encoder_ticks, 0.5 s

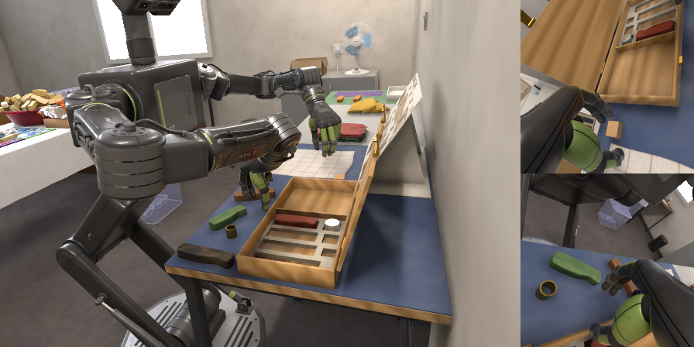R joints 86 41 -95 108 125 -71 -84, 331 -77 69, -1 10 -99, -77 63 8, 50, tips 15 14 124, 24 79 125, 6 80 126, -10 40 66, -21 39 59. L joints 56 67 -53 120 82 -64 -3, 428 217 102, 2 1 -100, -64 77 0, 45, tips 15 -17 124, 24 -77 125, 6 -77 125, -10 -40 66, -21 -39 60. Torso joints 333. Base. Camera 634 -781 446, -35 86 -37, 93 35 -9
3025,2516,969,3277,3474,1239,1092,50,15,14,124,24,79,125,6,80,126,-10,40,66,-21,39,59,2689,2810,1448,3416,2983,1318,2018,45,15,-17,124,24,-77,125,6,-77,125,-10,-40,66,-21,-39,60,333,0,0,2048

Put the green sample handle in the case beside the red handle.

3023,2472,951,3359,3474,1181,1085,51,15,15,124,24,79,125,6,80,126,-10,40,66,-21,39,59,2687,2810,1448,3416,2982,1320,2018,45,15,-16,124,23,-77,125,6,-77,125,-10,-40,66,-21,-39,60,334,0,0,2048
